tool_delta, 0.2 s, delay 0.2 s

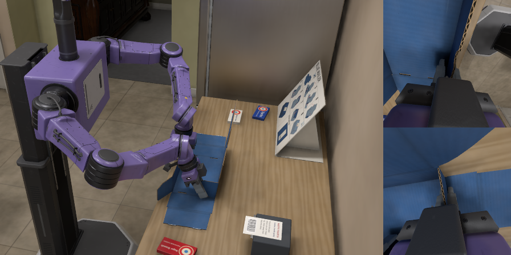R 69 1012 1156, 42 91 -8, -17 0 -99, 7. L -6 1007 1343, 0 100 1, -98 -1 18, 15. Base. Camera 1031, 2 54 84, 100 -3 0

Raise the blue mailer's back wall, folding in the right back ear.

R496497506495501499493 L502494470500501499515
